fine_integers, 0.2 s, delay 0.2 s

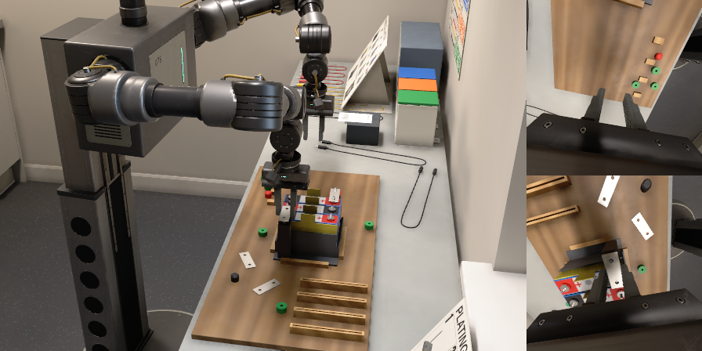R 450 -73 145, 0 0 -100, -100 -10 0, 24. L 439 284 185, 0 0 -100, -99 -11 0, 33. Base. Camera 798 -1446 1009, -25 84 -48, 96 28 -1
44988,-7343,14478,23254,-21085,7,2413,43947,28413,18500,-23329,20993,10,3314,0,0,0

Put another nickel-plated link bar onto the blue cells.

44909,-7349,13542,23255,-21090,9,34,43938,28394,18509,-23326,20992,11,3314,0,0,4
